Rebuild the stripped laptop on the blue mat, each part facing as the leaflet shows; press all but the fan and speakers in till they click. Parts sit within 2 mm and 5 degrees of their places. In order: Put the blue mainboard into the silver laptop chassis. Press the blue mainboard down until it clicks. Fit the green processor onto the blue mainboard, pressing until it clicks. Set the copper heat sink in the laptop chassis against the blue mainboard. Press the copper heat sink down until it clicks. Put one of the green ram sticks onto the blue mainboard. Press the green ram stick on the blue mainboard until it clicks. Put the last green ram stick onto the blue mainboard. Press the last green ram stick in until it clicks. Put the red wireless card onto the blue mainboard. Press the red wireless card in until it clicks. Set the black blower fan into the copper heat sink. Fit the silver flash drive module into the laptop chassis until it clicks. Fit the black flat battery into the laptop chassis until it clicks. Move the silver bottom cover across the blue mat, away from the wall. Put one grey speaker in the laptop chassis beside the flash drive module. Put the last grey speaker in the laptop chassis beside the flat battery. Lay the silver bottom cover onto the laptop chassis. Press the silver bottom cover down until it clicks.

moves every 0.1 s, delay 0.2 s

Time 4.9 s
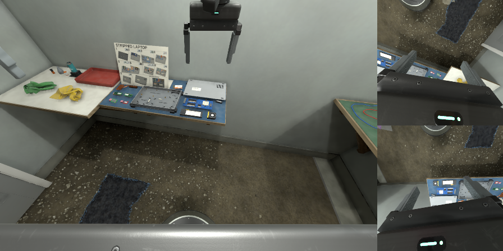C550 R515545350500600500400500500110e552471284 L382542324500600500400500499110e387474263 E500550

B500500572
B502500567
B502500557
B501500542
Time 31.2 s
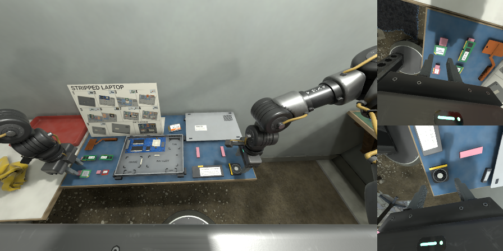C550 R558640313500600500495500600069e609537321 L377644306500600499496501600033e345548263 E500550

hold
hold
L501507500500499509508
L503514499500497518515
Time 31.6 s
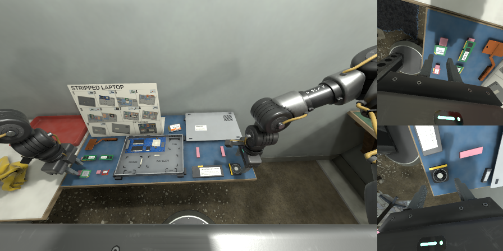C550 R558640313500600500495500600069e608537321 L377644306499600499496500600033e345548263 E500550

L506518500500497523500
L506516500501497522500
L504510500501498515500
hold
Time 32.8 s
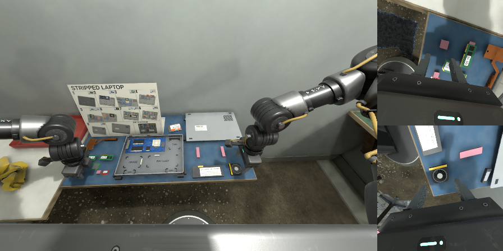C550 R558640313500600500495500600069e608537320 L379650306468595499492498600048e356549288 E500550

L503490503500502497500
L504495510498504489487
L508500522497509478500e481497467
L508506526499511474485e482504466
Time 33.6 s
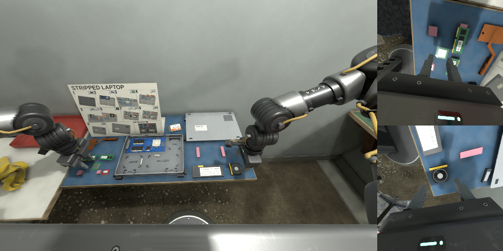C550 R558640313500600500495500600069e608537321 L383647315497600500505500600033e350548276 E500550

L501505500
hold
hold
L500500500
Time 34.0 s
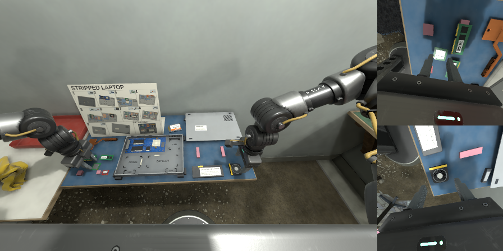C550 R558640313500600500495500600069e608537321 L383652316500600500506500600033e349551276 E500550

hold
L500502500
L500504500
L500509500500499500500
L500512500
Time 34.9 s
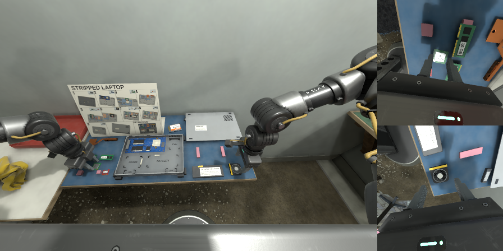C550 R558640313500600500495500600069e608537321 L383656316500600500505500600033e350553277 E500550

hold
L500502499500500500480
hold
hold
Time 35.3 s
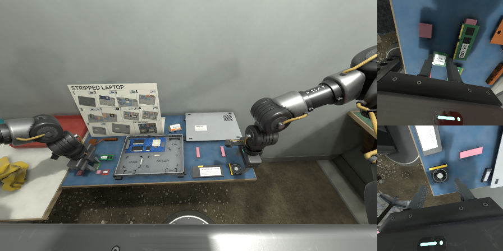C550 R558640313500600500495500600069e608537321 L383659316500600500505500600033e351555278 E500550

hold
hold
hold
L500495500
L500487500
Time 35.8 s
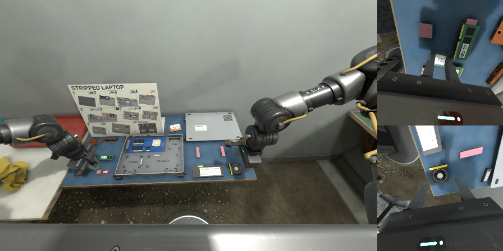C550 R558640313500600500495500600069e608537321 L383659316500600500505500600025e351555278 E500550

L502473501500501500500
L506465502500503500500
L518467507500510500500e505484509
L531478513500518500500e513486525
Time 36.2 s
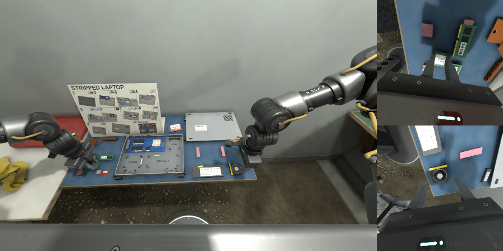C550 R558640313500600500495500600069e608537321 L384654316500600500506500600025e350553276 E500550

L546489521500527500500e525490543
L556497526499532500500e534494553
L563500529500536500500e542497557
L564500528500537500500e548498555
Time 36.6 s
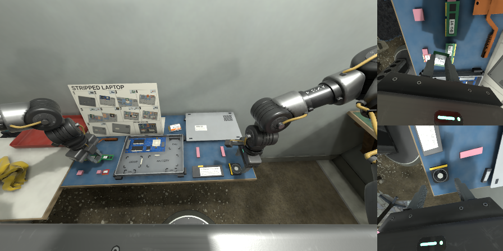C550 R558640313500600500495500600069e608537321 L394645321500600501527499596025e354548285 E500550

L563499527500537500500e550497550
L563499527500537499500e553498545
L563499529501537499500e557497541
L563500528501536499500
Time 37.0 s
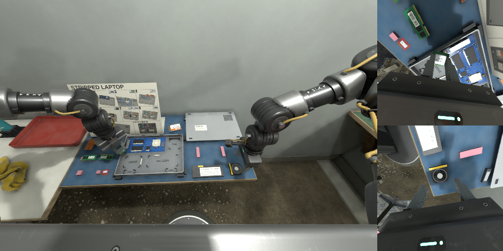C550 R558640313500600500495500600069e608536321 L419644332500600500570501571025e372546307 E500550

L560499527501534500500
L553501523500531500500
L538506517500523500500
L524513510500514499500
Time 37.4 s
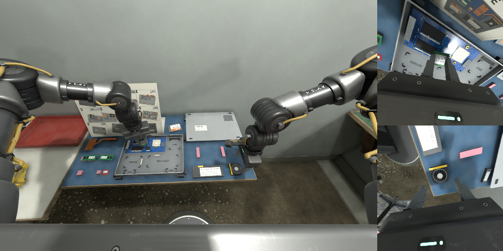C550 R558641313500600500495500600069e608537321 L444645343500600500596500529025e395546322 E500550

L510517505501507499500
L503515502
L500510500
hold
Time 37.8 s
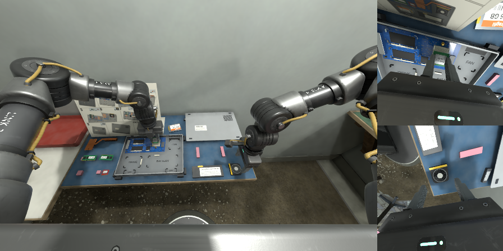C550 R558641313500600500495500600069e608537321 L455649349500600500600500505025e407549327 E500550

hold
hold
hold
L499502500
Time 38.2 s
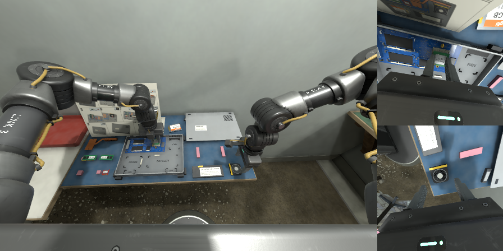C550 R558640313500600500495500600069e608537321 L455651349501600500600499505025e407550327 E500550

L498505499500500501500
L499506499
L500505499
L500504500
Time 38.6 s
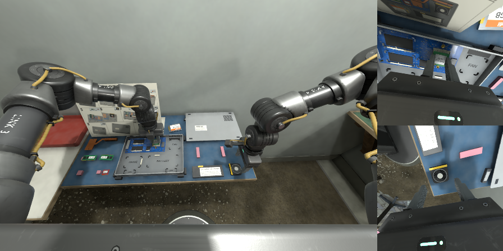C550 R558640313500600500495500600069e608537321 L455652348500600500600500505025e407551327 E500550

L499504500
L499504500
hold
hold
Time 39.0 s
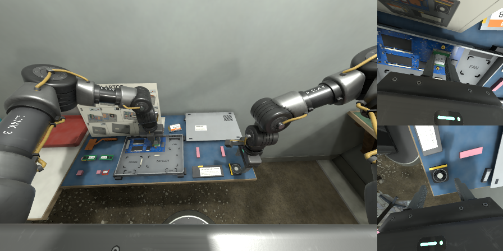C550 R558640313500600500495500600069e608537321 L455654348500600500600500505025e408552327 E500550

L499503499
L499504499
L499507499
L499510499
L499512499
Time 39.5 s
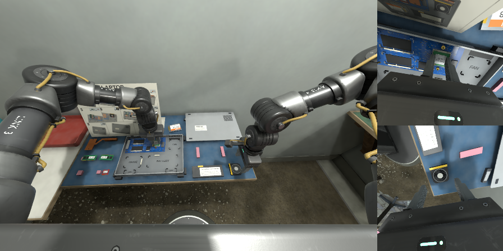C550 R558641313500600500495500600069e608537321 L455655349500600501600500505025e408553327 E500550

L499513499
hold
hold
L499510499
L499507499
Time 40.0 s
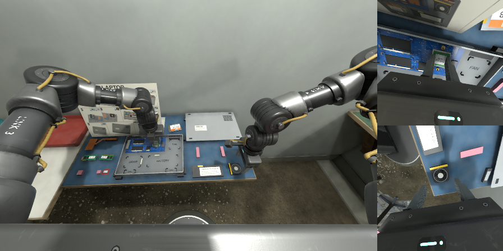C550 R558641313500600501495499600069e608537322 L455655350500600501600500505025e408553328 E500550

L499504499
L499501499499500500510
L499501499499500500505
hold
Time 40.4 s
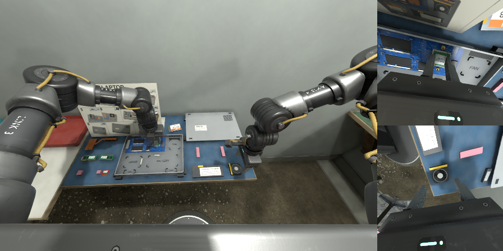C550 R558640313500600500495500600069e608537321 L455655349500600501600500505025e408553327 E500550

hold
L500500499
L500494499e501492501
L499486500
L496476501500501500500
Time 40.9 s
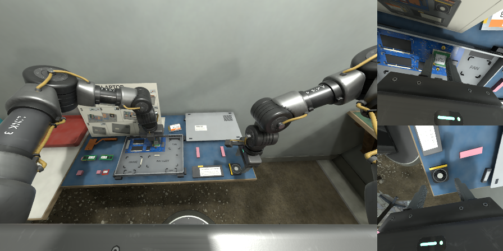C550 R558640313500600500495500600069e608537321 L455655349500600500600500505030e408553327 E500550

L489472499500503500500
L475478500501506499500
L459489501501510499497
L444497502501513499500
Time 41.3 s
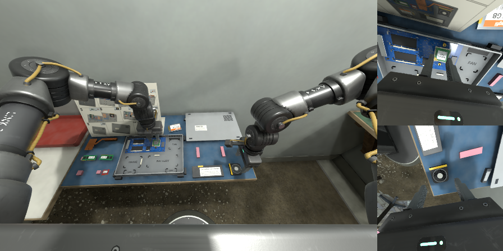C550 R558640313500600500495500600069e608537321 L453647348500600500600500503030e405546326 E500550

L435499503502515499500
L432500502502516499500e451493471
L431500502502516499500e454495469
L433499503503516499500e455501466
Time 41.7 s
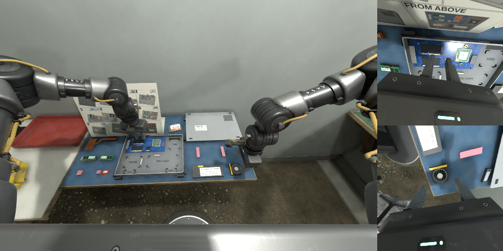C550 R558640313500600500495500600069e608537321 L433644349502600502599499487027e389543318 E500550

L432500502503517499497e458506465
L432500502503517500500e463505466
L431500502503516500500e469507468
L436500502503515500500e474508471
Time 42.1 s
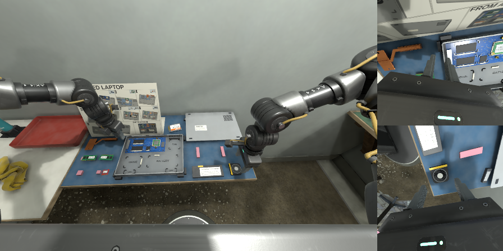C550 R558640313500600500495500600069e608537321 L406644350504600505594498465024e371543305 E500550

L442501502502514500500e480506477
L458504502502511500500e491503488
L472510501501507501500
L487514500
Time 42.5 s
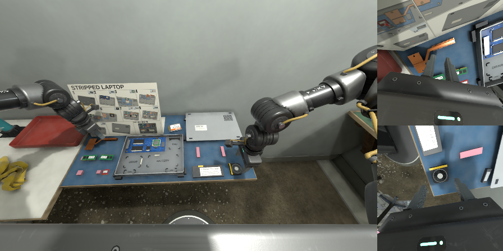C550 R558640313500600500495500600069e608537321 L381644350506600507584499446024e360545294 E500550

L496512500500501500500
L500509500
hold
hold
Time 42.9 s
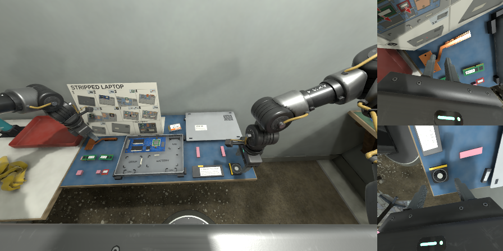C550 R558640313500600500495500600069e608536321 L373648350506600507581500441024e360547293 E500550

hold
L501501500
L501504500
L501508501
L501512501
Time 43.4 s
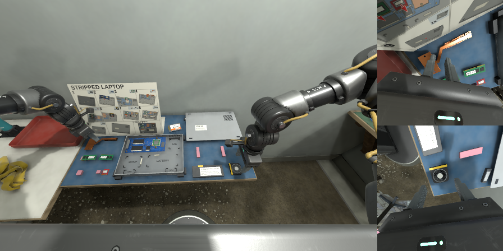C550 R558640313500600500495500600069e608536321 L373649351506600508581500441024e360548293 E500550

L501514501501500501500
L501514501
L501510501
L501506501
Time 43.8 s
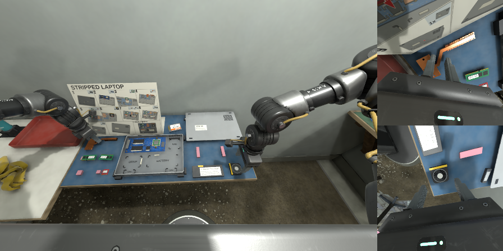C550 R558640313500600500495500600069e608536321 L374654351505600508581501441024e361550294 E500550

hold
hold
hold
L500501500500500499476
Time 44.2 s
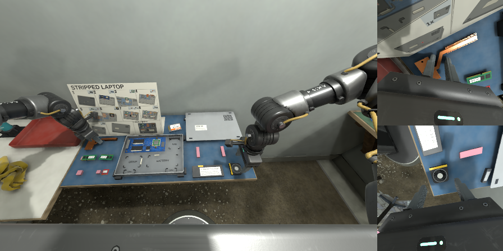C550 R558640313500600500495500600069e608536321 L374656351505600509581501441024e361552295 E500550

hold
hold
hold
hold
hold
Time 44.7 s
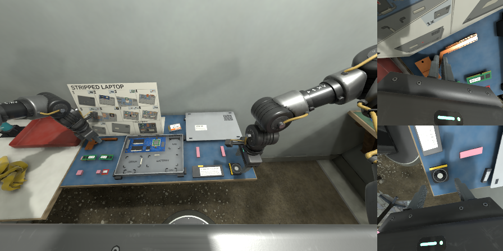C550 R558640313500600500495500600069e608536321 L374656352506599509580501441008e361552295 E500550

hold
hold
hold
hold
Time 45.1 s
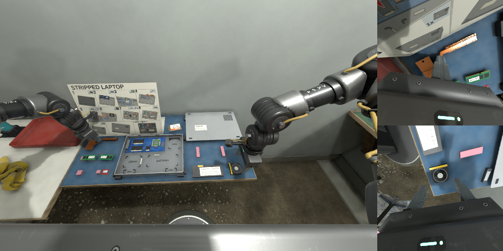C550 R558640313500600500495500600069e608536321 L374655352506599509581501441000e361551295 E500550

hold
L499501501
hold
hold
L500501500
hold
L500501500500500500522
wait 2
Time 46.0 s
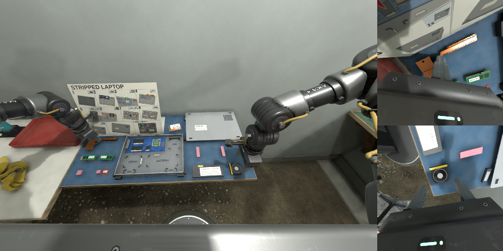C550 R558640313500600500495500600069e608536321 L374655352506599509581500441000e361551295 E500550

L500498499e497504497
L500492499e496502494
L499485499
L499480499
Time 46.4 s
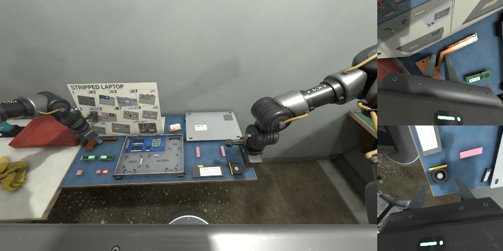C550 R558640313500600500495500600069e608536320 L374655351506599508581500441022e361552294 E500550

L499481498
L499486498
L500492500
hold
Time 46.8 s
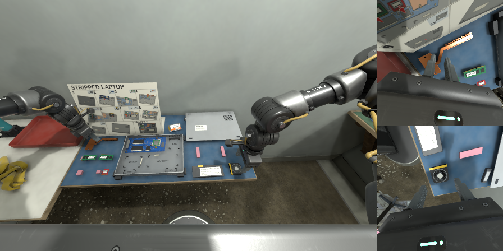C550 R558640313500600500495500600069e608536321 L374648351506599509581500441022e359549292 E500550

hold
hold
L500502500
L500506500
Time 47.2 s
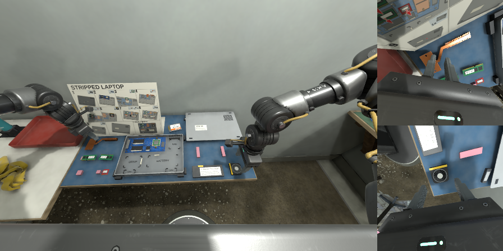C550 R558640313500600500495500600069e608536321 L374646351506599508581500441022e359548292 E500550

L501511500500501500500
L502515500
L502518500
L501517500
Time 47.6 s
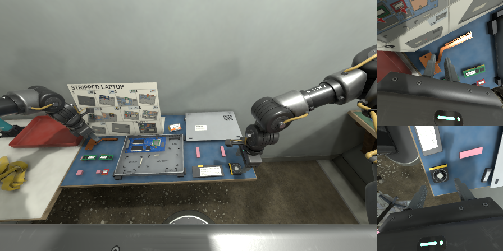C550 R558640313500600500495500600069e608536321 L374649351506599508580500440022e359550292 E500550

L501514500499500500500
L501509500
hold
hold
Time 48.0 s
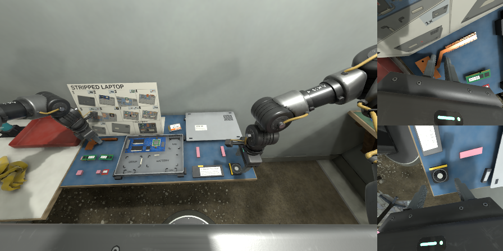C550 R558640313500600500495500600069e608536321 L374656351506600507580500440022e360553294 E500550

hold
L500502500500500499478
hold
hold
hold
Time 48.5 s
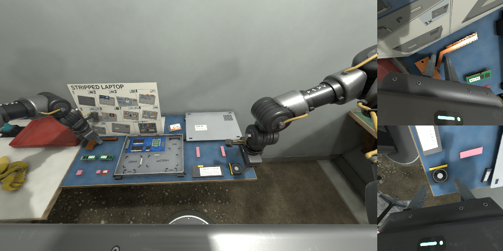C550 R558640313500600500495500600069e608536321 L374656351506600508580500440018e361554295 E500550

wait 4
L501494500
L501485500
L504473500
L510468499
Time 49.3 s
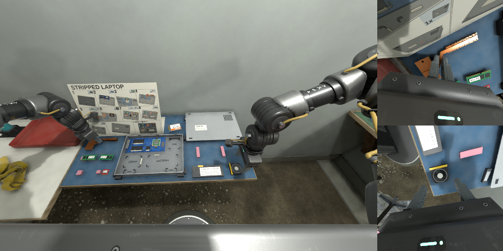C550 R558640313500600500495500600069e608536321 L374656351506600507580499440008e361553294 E500550

L524474500
L538486500
L553495501
L561498501e520496523
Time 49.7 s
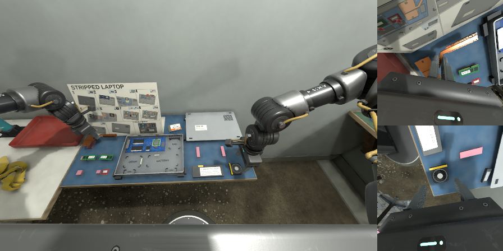C550 R558640313500600500495500600069e608536321 L378645351506599508580500440008e359548293 E500550

L567500501
L568500500
L568500500500500500500
L567499500
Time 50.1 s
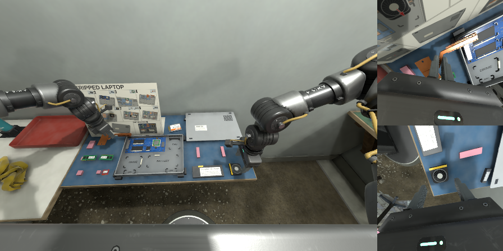C550 R558640313500600500495500600069e608537321 L401644352506600508580500440008e367547301 E500550

L566499501
L567500500e544501530
L567500500e547500529
L566500500e549501527
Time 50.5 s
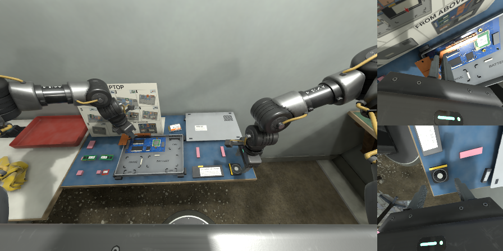C550 R558640313500600500495500600069e608537321 L428644352506600508580500440008e380549313 E500550

L562499500
L555501501
L540506500
L525511500
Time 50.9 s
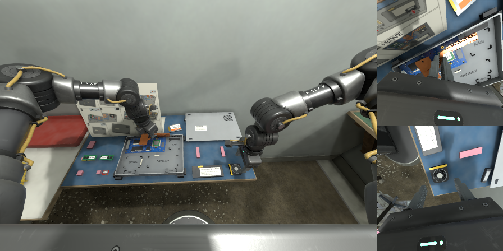C550 R558641313500600500495500600069e608537321 L454645352506600508580500440008e400550324 E500550

L511513500
L503513500
L500508500
hold
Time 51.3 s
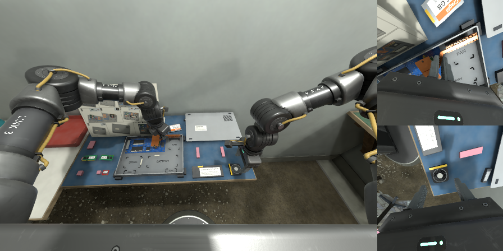C550 R558641313500600500495500600069e608537321 L465649353506600508580500440008e410554328 E500550

hold
hold
L499503500501499500500
L498506501501498500500
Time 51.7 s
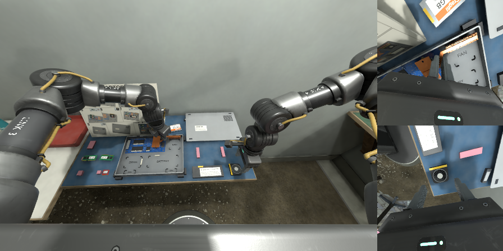C550 R558641313500600500495500600069e608537321 L466651353506600508580500440008e411555328 E500550

L498507501
L499505501
L500504499
L501504499
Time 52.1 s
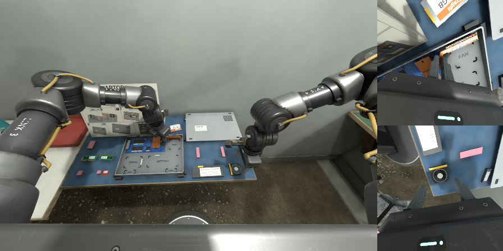C550 R558641313500600500495500600069e608537321 L465653353506599509581500442008e410556328 E500550

hold
hold
hold
L500502499
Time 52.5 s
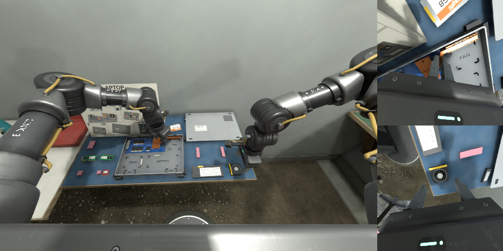C550 R558641313500600500495500600069e608537321 L465654353506599509581501441008e411557328 E500550

L500504499
L500507499
L500509499
L500511500
L500512500
hold
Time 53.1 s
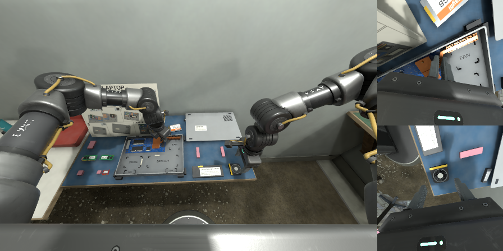C550 R558641313500600501495499600069e608537321 L465654354506599509581501441008e411558328 E500550

L500510499
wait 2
L500506499
L500503499
L500499499
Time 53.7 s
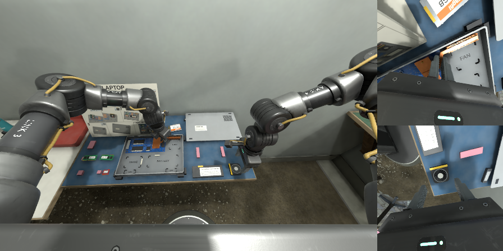C550 R558641313500600501495499600069e608537322 L465655354506599509581501441008e411558328 E500550

L500497499499500500510
L500497499499500500507
hold
hold
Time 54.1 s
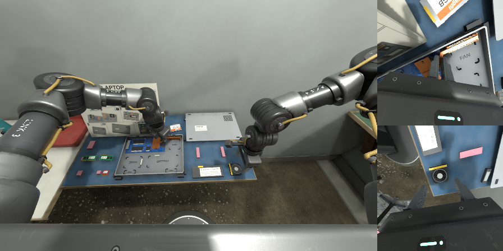C550 R558641313500600500495500600069e608537321 L465654353506599509581500441008e410558327 E500550

L500499500
L500497500
L500495500
L500494500
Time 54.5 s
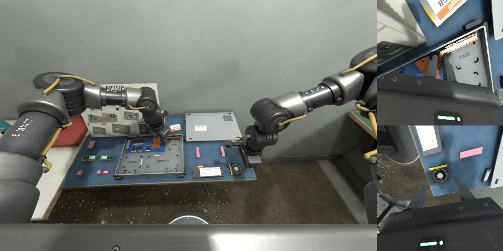C550 R558641313500600500495500600069e608537321 L465654353506599508581500441015e410558328 E500550

L500495500
L500497500
hold
hold
